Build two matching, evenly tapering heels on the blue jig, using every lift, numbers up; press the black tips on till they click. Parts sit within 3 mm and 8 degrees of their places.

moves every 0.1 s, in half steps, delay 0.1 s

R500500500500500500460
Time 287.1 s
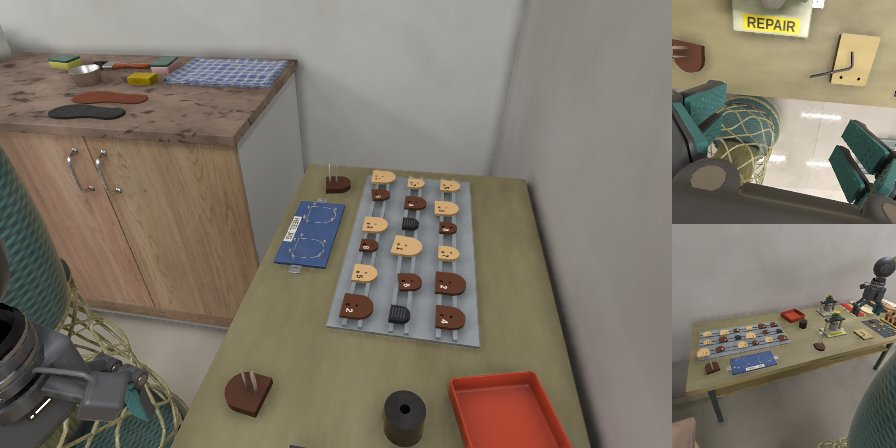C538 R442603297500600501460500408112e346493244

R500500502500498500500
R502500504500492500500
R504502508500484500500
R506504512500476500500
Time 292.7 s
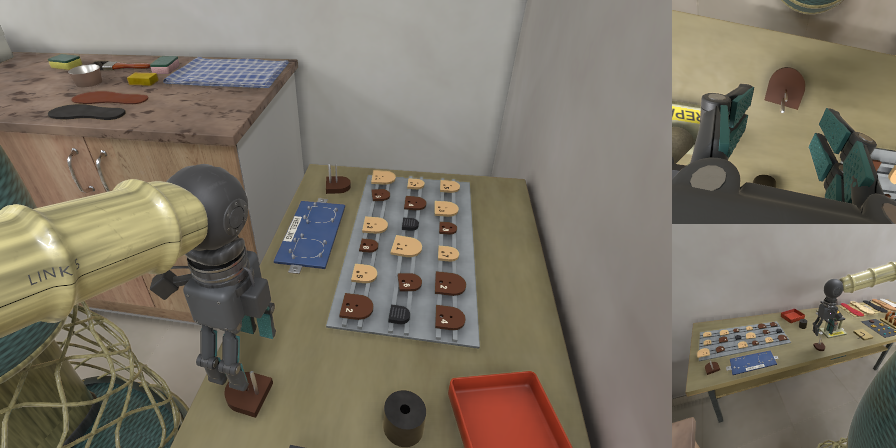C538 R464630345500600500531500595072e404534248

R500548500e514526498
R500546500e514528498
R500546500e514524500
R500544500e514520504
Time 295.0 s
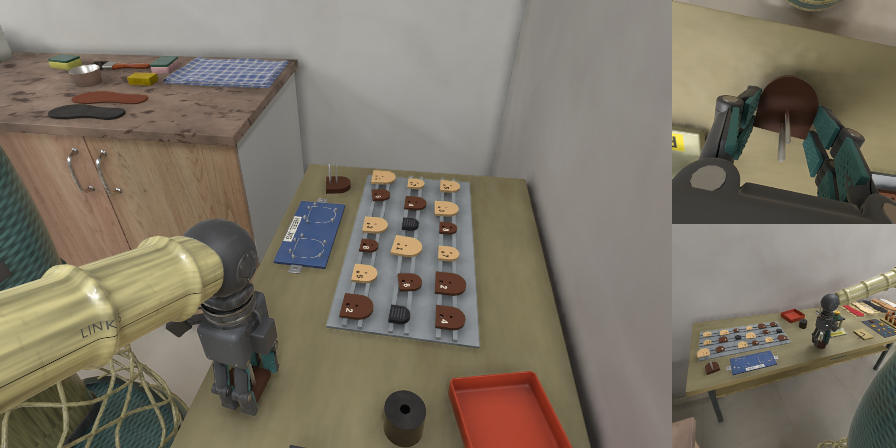C538 R464641346500600500532500595057e407538248

R503464526500528500500e506474522
R507482534500534500500e515480530
R507492534500536500500e517484532
R507498534500536500500e517486530
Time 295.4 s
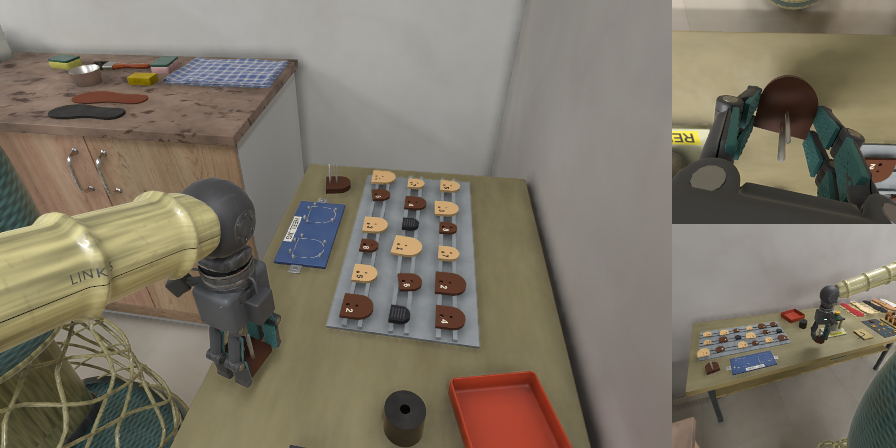C538 R465634353500600500555500583057e409533254

R507500534500538498500e517486532
R507502534500538498500
R505502534502536500500
R505500536502536500500
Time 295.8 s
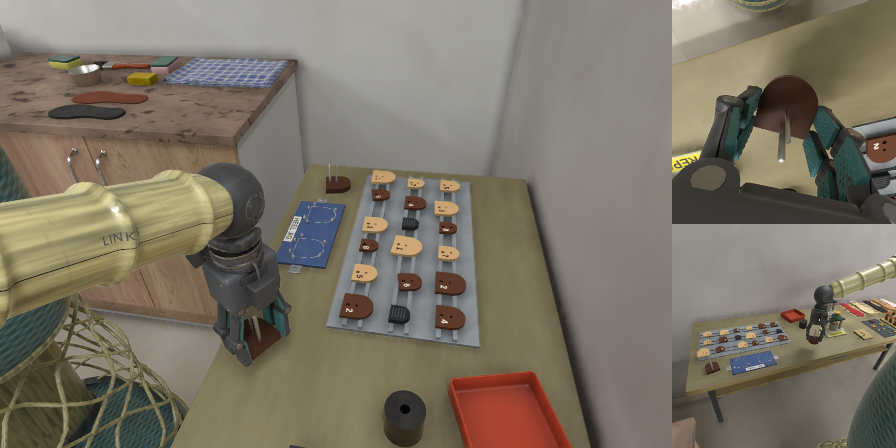C538 R467634360500600500577500564057e413530262

R507500534500536500500
R507502534500536500500e517488534
R507502534500536498500e515490532
R505502534500538498500e515488536
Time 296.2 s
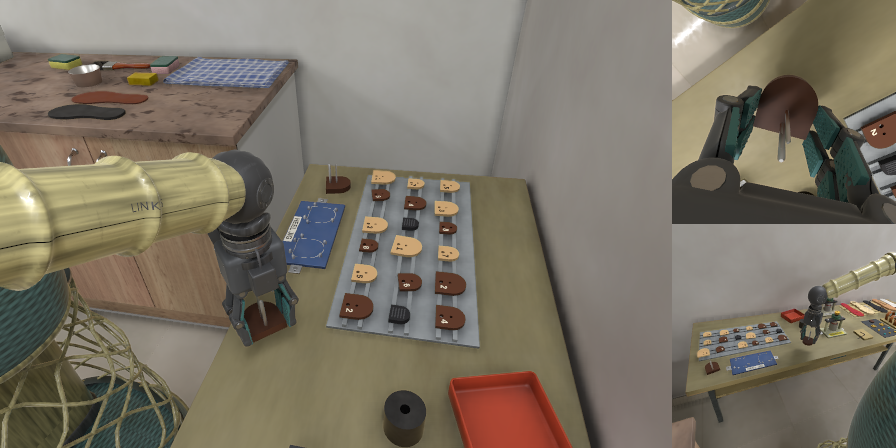C538 R468635368500600500592500540057e417527270

R505500536502538500500
R505500536502536500500
R507500534500536500500
R507500532500536500500
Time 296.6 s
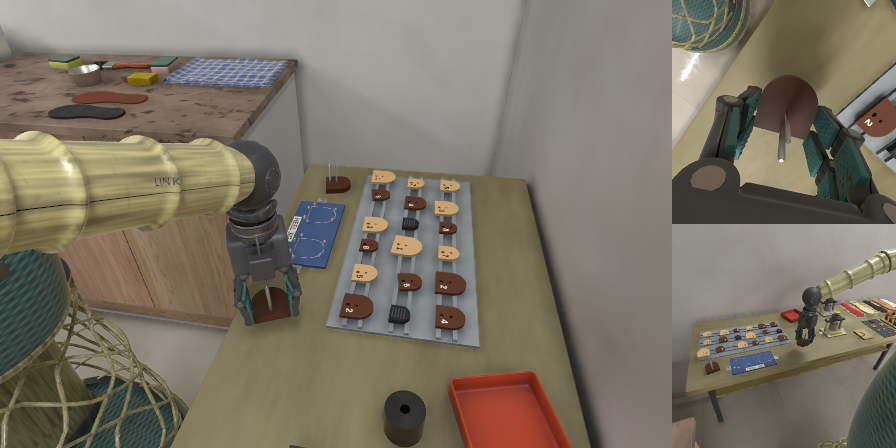C538 R470635375500600500599500512057e420523279

R505502534500536500500e511490538
R505502534500538498500e511492536
R507500534502538498500e509488540
R507500534502536500500e507486540
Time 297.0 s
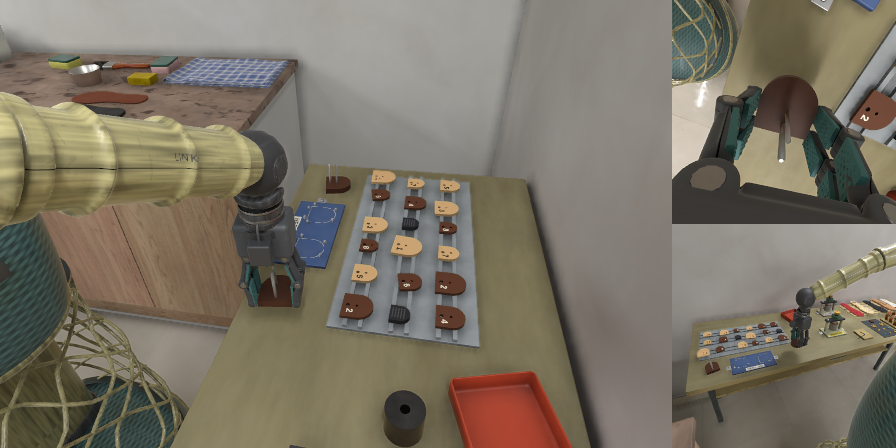C538 R471635382500600500599500487057e422520287

R505500534500536500500e507488542
R507500536500536500500
R507500536500536500500
R505502534502538500500
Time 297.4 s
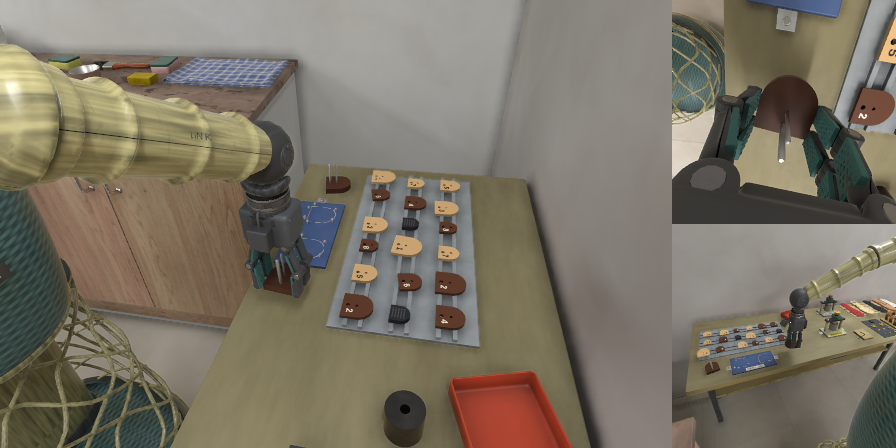C538 R472635390500600500592500460057e424518297

R505500532502538498500
R505500534500536500500e505490542
R505500534500536500500e507494542
R507502534500536500500e503490544
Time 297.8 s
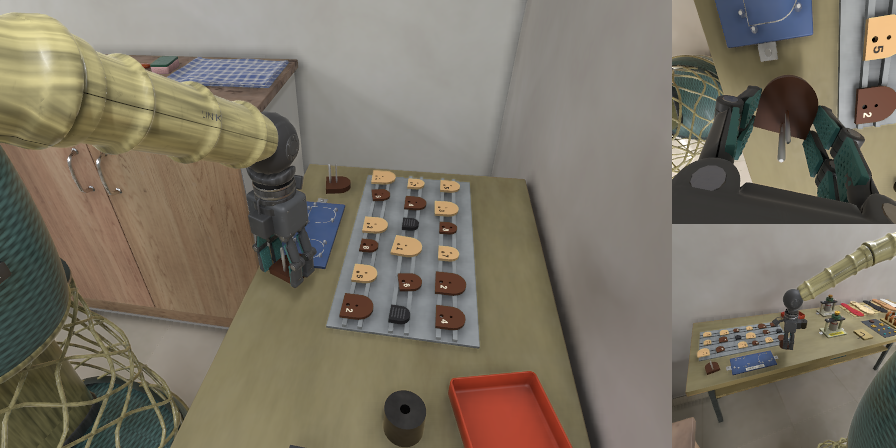C538 R474636398500600500574501432057e425515307

R507500534500536498500e501488546
R505500536502538498500
R505502534502538500500
R507502532500536500500
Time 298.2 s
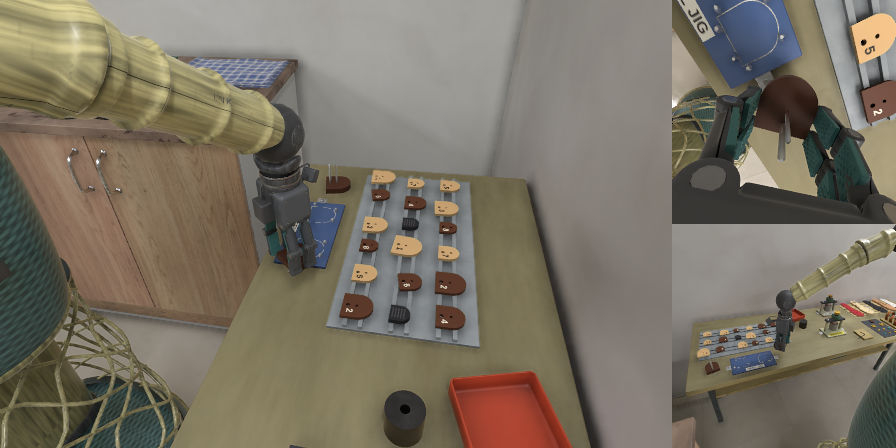C538 R475636406500600501551501414057e425512317

R507500534500536500500
R505500536500536500500e499494544
R505500534500536500500e499496542
R507500534502536500500e497494544
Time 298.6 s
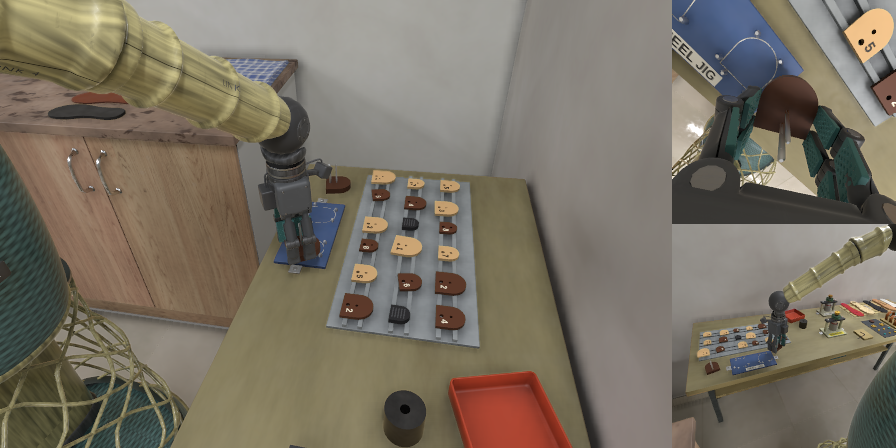C538 R477637414500600500525500403057e425511327

R507500534502536498500e495494544
R505502534500538498500e501502538
R505504532500536500500e512518518
R507506530502532500500e520528504
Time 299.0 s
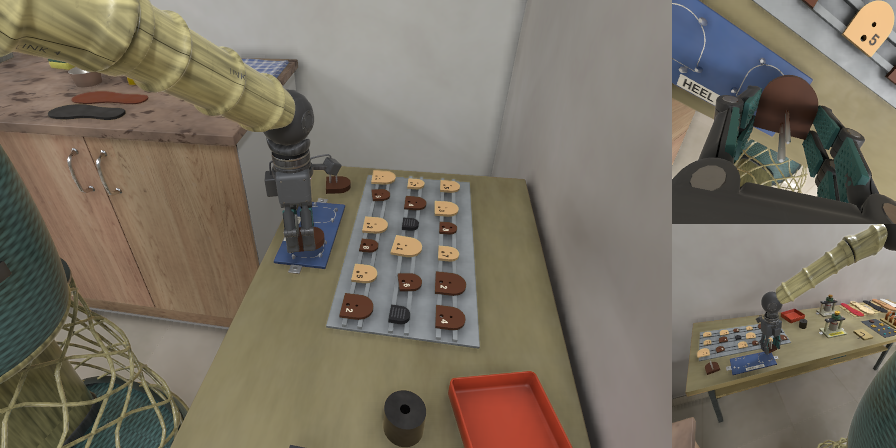C538 R478637421500600500497500400057e425512335

R506508524502528500500e520530500
R502510518500520500500e516524500
R500512512500512500500e514522500
Re506510498
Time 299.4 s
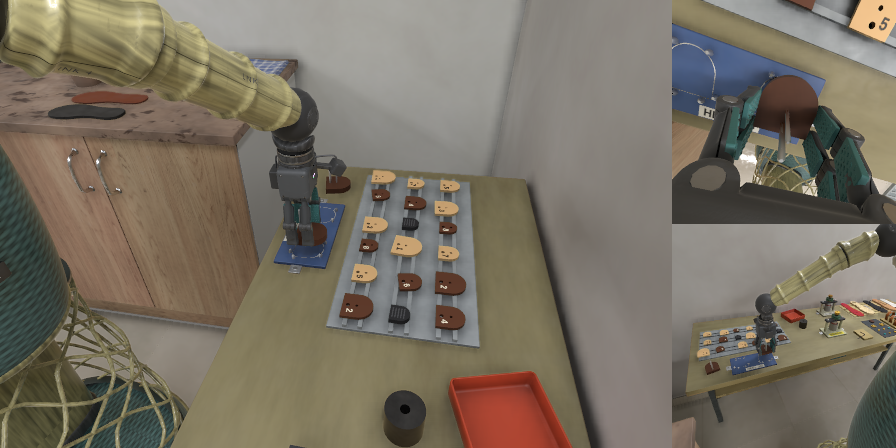C538 R479639425500600501482501402057e429517335

R500502500
hold
hold
R494504504
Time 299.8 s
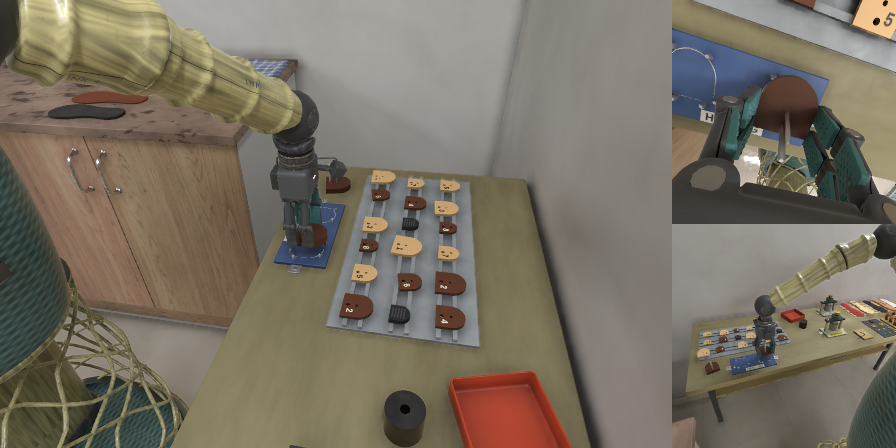C538 R479640425500600501480501402057e429518335

R490510506500502500500
R488516508e506510504
R492518506e512518496
R496518502e514522490
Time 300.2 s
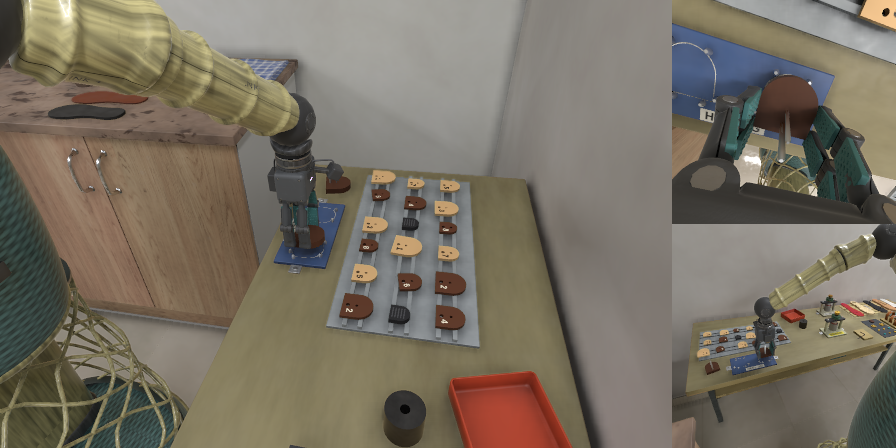C538 R477643427500600501480501402057e430520335

R498512500e512520488
R500510500e508516494
R500510500e504508500
R500512500e504506504
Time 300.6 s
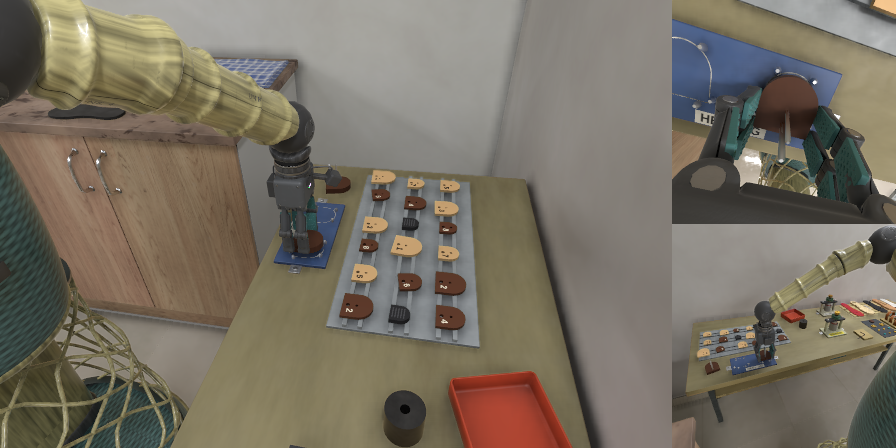C538 R476645427500600501480501402057e432523334

R500512500e504506504
R500508500e502504502
Re500502502
hold
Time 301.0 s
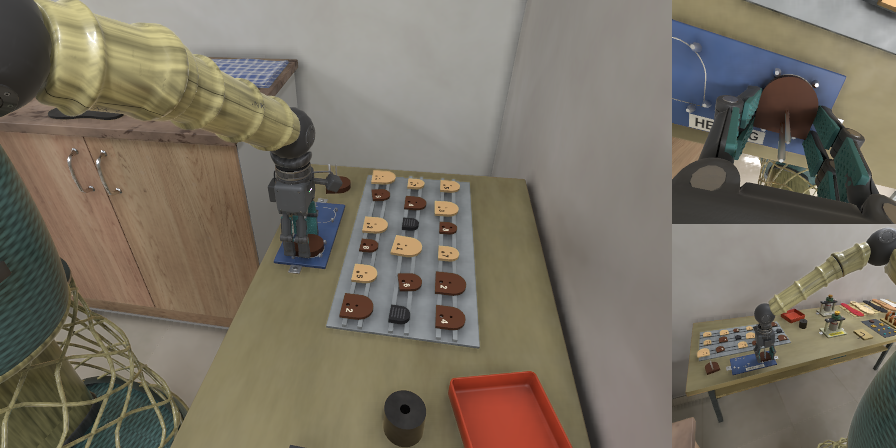C538 R476647427500600501480501402057e432524334

hold
R500500500498500500511
hold
hold
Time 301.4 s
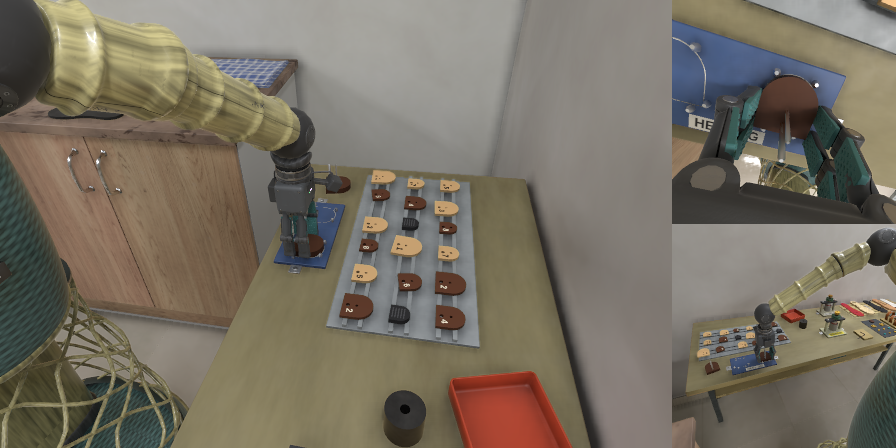C538 R476647427500600500480500402062e432524335

hold
R500496500
R500486500
R500472500e494488488
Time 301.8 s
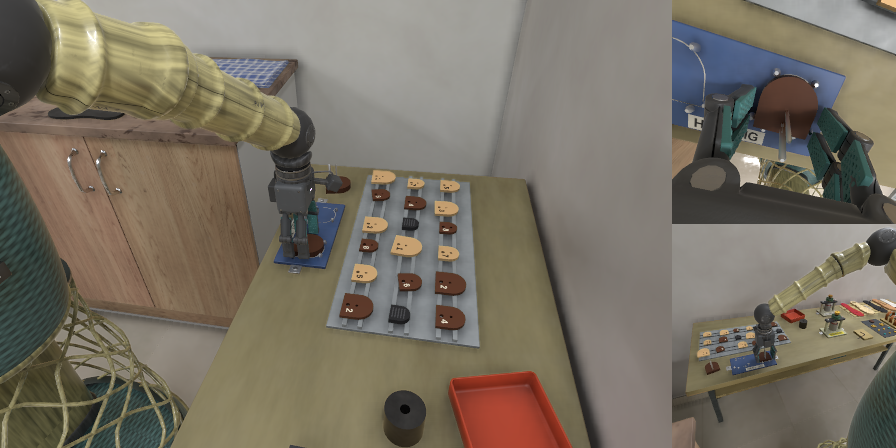C538 R476647427500600500480500402068e432523335

R498448500e488478482
R498426500e480466482
R498416500e478462482
R500420500e478466484
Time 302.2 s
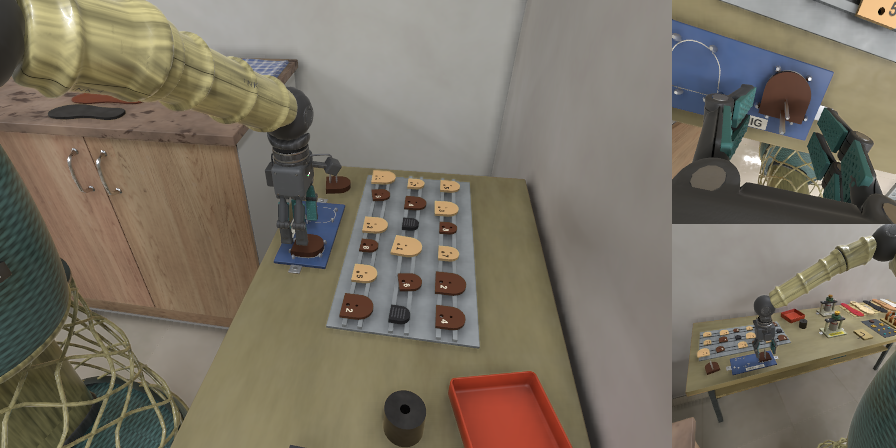C538 R476632427500600500480500402068e428517331

R500440502e484476488
R500466500500500500500
R500484500
hold
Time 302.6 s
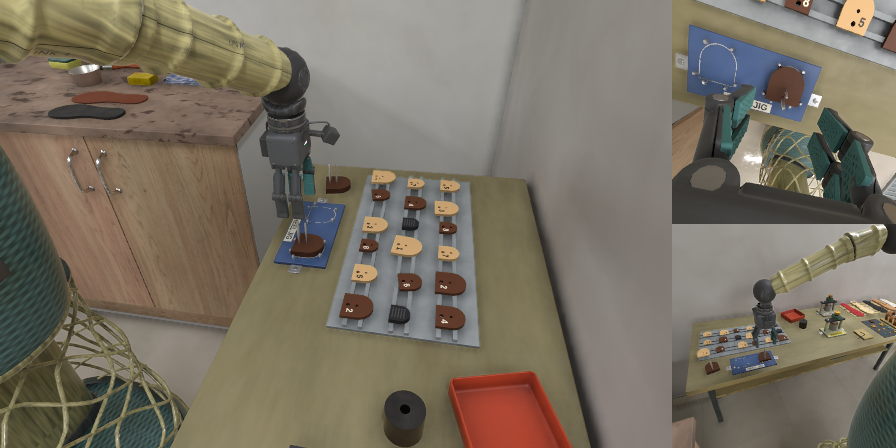C538 R476622427500600500480501402068e426513329

hold
hold
B501500503
B506500514
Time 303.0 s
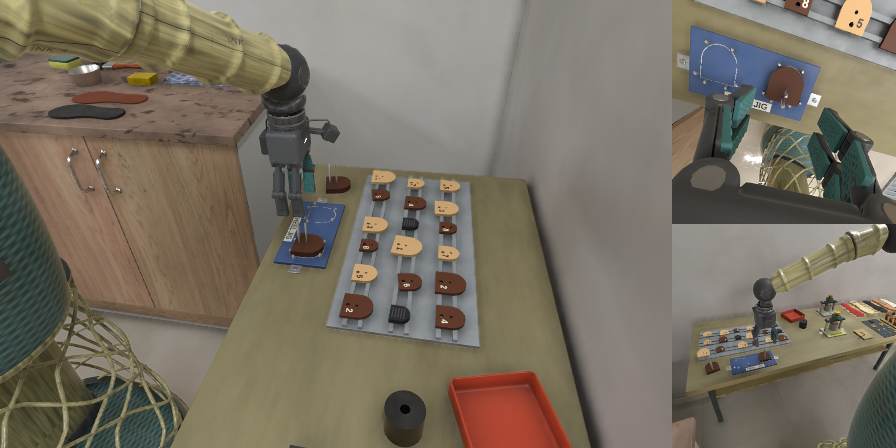C538 R476622428500600500480500402068e426513329

B512500529
R504502504 B518501543
B522501554
R500500504 B526501561
